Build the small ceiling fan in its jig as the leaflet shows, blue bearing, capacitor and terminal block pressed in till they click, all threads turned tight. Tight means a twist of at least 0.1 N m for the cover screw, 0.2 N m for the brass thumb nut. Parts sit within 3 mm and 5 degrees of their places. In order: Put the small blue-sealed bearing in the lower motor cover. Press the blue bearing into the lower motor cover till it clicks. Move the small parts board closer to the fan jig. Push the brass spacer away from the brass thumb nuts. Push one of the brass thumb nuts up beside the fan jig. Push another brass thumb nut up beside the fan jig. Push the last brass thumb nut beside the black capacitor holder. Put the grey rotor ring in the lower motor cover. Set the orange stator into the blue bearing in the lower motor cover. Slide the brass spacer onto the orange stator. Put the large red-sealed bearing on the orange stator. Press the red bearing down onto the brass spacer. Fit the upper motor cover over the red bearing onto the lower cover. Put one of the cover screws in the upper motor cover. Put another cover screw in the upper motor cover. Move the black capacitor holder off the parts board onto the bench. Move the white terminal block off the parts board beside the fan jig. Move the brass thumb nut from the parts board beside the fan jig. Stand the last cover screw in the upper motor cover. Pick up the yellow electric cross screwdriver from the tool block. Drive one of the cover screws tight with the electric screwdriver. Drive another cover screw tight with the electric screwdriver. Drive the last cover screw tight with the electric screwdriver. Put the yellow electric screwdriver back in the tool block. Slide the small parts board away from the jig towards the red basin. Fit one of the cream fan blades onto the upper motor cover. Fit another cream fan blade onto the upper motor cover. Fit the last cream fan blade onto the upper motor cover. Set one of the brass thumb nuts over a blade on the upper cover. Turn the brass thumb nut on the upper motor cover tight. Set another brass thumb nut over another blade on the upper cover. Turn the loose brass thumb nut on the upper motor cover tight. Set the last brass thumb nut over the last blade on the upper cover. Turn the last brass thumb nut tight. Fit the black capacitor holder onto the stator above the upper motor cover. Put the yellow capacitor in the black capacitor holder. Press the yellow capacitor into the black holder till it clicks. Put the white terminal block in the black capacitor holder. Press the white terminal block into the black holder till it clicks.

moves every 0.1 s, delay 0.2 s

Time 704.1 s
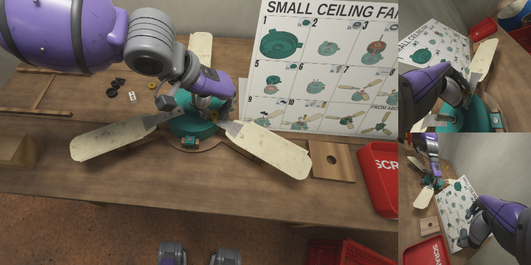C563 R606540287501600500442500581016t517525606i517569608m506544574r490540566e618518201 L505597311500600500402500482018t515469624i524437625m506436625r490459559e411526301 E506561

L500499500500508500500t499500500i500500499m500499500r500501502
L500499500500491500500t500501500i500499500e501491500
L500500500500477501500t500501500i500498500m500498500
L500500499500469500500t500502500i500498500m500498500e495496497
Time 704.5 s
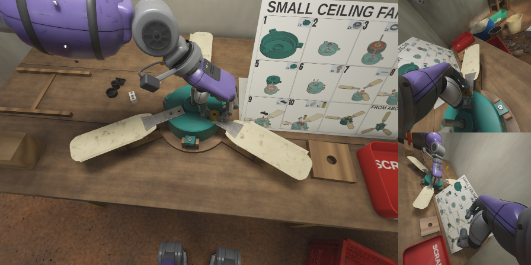C563 R606540287501600500441500581016t517525606i517569608m506544574r490540566e618518201 L505597312500600500401500513019t515470624i524436626m506435625r490459558e413527301 E506561

L500500499500466500500t500503500i500496500m500496500e490522495
L500500499500464500500t500503500m500497500e492540495
L500500501500458500500
L501500501501450499500t500502500r500500503
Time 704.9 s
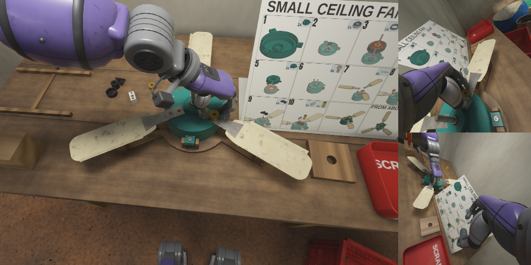C563 R606539287501600500441500581016t517525606i517569608m506544574r490540566e618518201 L505597311499600500403499475025t515472624i524433625m506432625r490460559e411527300 E506561

L502499501501446499500r500500505
L502499500501446500500t501499500i499502500m501501500r500500507
L501499500501452500500t501495500i499506500m501505500
L501500499501461501500r500500502e539514510
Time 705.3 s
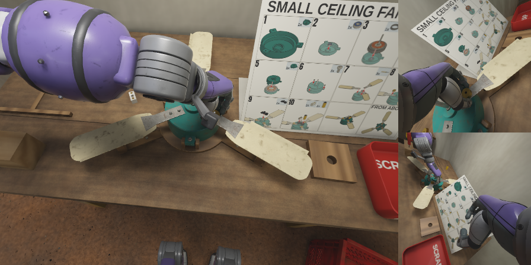C563 R606539287501600500442500581016t517525606i517569608m506544574r490540566e618518201 L505596311500600499439500420029t514475624i524431626m506431625r490460562e415540301 E506561

L500501499500477501500t500496500i500506500m500505500
L500502500500493501500t500499500i500502500m500501500
L500502500500510501500t501492498i499505498m500504498r500500499
L499501500500523501500t501486495i499507497m499506497r500500497
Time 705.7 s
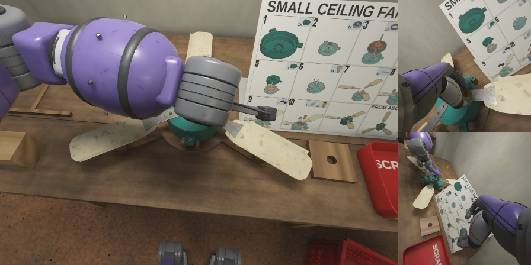C563 R606539287501600500442500581016t517525606i517569608m506544574r490540566e618518201 L506596311501600500490500400021t515471624i524436626m507434625r490460566e429547305 E506561

L499501500500536500500t501486496e466485492
L499501500499547500500r500500497
L499500500499553500500t500486496i499508498m500505498r500500497
L499501500499554500500t500484495i498509497m500506498e470477489
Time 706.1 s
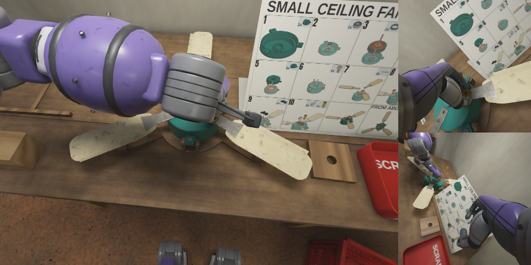C563 R606539287501600500441500581016t517525606i517569608m506544574r490540566e618518201 L506597311500600500463500407018t516470624i524437625m506436624r490460564e422544303 E506561

L499501500500550500500t500483494i498510497m500507497r500500497e484471495
L499500500500543499500
L499500501499539499500t501484495r500499497
L500500501499536499500
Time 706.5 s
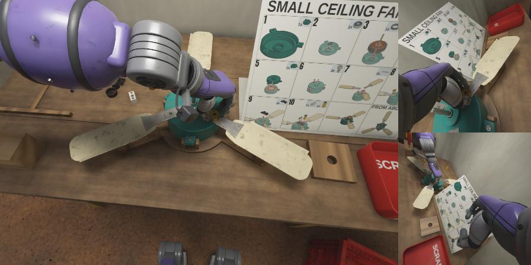C563 R606539286501600500442500581016t517525606i517569608m506544574r490540566e618518201 L506597311499600500410499457018t515469624i524436625m506436624r490460560e410534300 E506561

L501500501500532500500
L501499500500522500500m500508498r500499498
L501499500500510499500
Lt501488497i499508498m500505499r500499499
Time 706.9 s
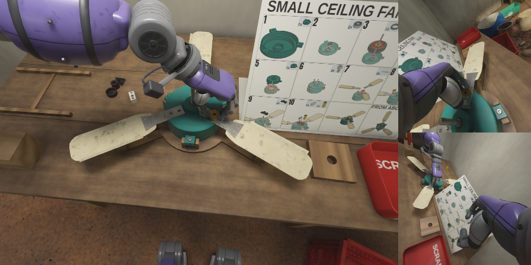C563 R606539286501600500442500581016t517525606i517569608m506544574r490540566e618518201 L505597311500600500400500507018t515469624i524436625m506436624r490459557e412530301 E506561

L500500500500500500500t501489496i499507498m500504498r500499499
Lt500490497i499506498m500503498r500499500
L500499500500498501500t500496499i500502499m500502499e500496500
L500499500500496500500t500500501i500499500m500500501r500501500e500493500
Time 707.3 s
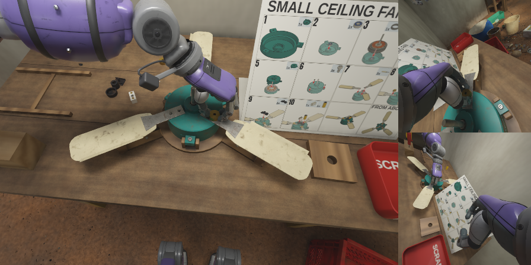C563 R606539286501600500441500581016t517525606i517569608m506544574r490540566e618518201 L506596311501600500401501515018t515470624i524437625m506436625r490458556e412531301 E506561

L500499500500487500500t500501500i500499500m500499500r500501500
L499500500500476500500t500501500i500498500m500498500
L499500499500467501500t500502500i500498500m500498500e493504496
L500500499500462500500t500503500i500497500m500497500e491528494
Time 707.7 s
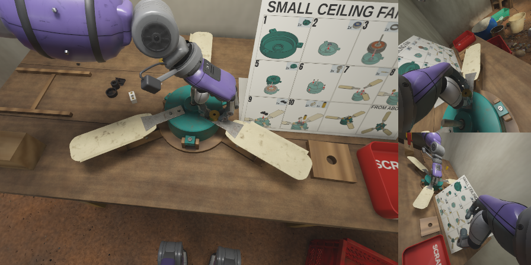C563 R606539287501600500441500581016t517525606i517569608m506544574r490540566e618518201 L506597311500600500400500507021t515471624i524435625m506435625r490458556e412529301 E506561

L501500500500459500500e495543494
L500500501500453499500
L501499501501449499500r500500501
L502500500501446500500i500499500r500501505
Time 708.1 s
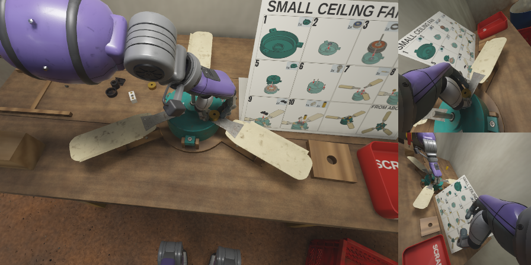C563 R606539287501600500441500581016t517525606i517569608m506544574r490540566e618518201 L505597311499600499410499457027t515474624i524432625m506432625r490458556e409537299 E506561

L502500500501447500500t500496500i500503500m501502500r500502510e544520514
L501500500501455500500t500495500i500505500m501504500
L500500500500466501500
L500501500500483501500t500501500i500505500m500504500
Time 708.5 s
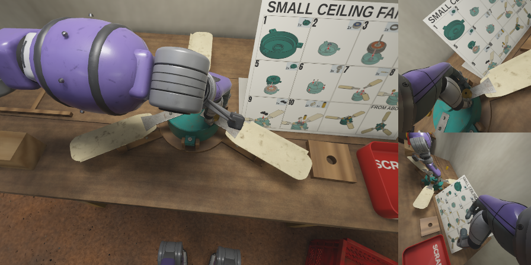C563 R606540287501600500442500581016t517525606i517569608m506544574r490540566e618518201 L506597311501600500462500407027t515474624i524432625m506432625r490459561e421548302 E506561

L500502500500500501500t501497499i499502499m500501499
L499501499500516501500t502489497i499504498m499504498r500500498
L499501499500529501500t502481494i499507497m499506497r500500497e473486496
L499501500500541500500t501481494i499509498m499508498
